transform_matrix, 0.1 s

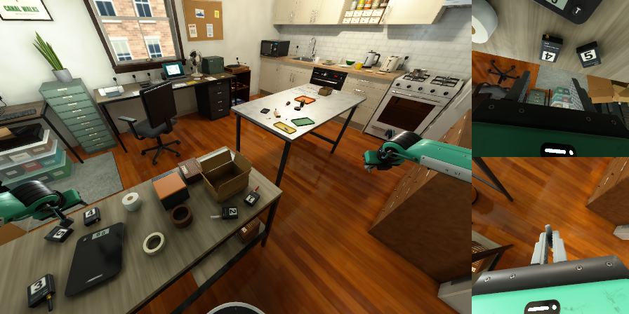R 644 -594 229, 43 -26 -87, -23 -96 17, 9. L 481 645 153, 36 34 -87, -68 74 1, 67. Base. Head 0 40. Camera 138 3 710, 76 0 -64, 0 -100 0
right matrix: 0.876 -0.227 0.426 0.644 -0.124 -0.958 -0.257 -0.594 0.466 0.173 -0.868 0.229; gripper: 0.009
left matrix: -0.643 -0.677 0.358 0.481 -0.584 0.736 0.342 0.645 -0.495 0.011 -0.869 0.153; gripper: 0.067
base: 0.000 0.000 0.000
head: -0.001 0.698

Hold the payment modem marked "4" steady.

right matrix: 0.876 -0.227 0.424 0.644 -0.125 -0.959 -0.256 -0.596 0.465 0.171 -0.869 0.228; gripper: 0.006
left matrix: -0.643 -0.677 0.358 0.481 -0.583 0.736 0.344 0.644 -0.497 0.012 -0.868 0.153
base: -0.008 0.027 -0.037
head: 0.001 0.698
